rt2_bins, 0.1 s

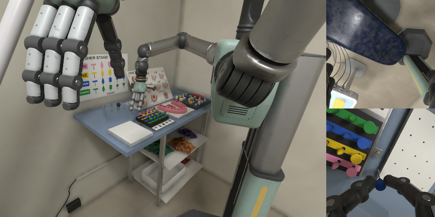R 512 -216 129, -1 11 -99, -8 99 11, 8, tips 0 -15 144, 23 92 138, 0 11 146, -23 87 141. L 319 460 457, 0 0 -100, 0 -100 0, 126, tips 0 76 145, 23 -74 147, 0 -74 147, -23 -74 147. Base. Camera 164 676 520, 21 -90 -39, -97 -25 7

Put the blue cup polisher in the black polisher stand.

0 117 112 128 128 128 128 255 128 128 128 128 128 128 128 128 128 128 126 129 128 128 128 128 128 128 0 128 128 128 128 128 128 128 128 128 128 128 128 128 128 128
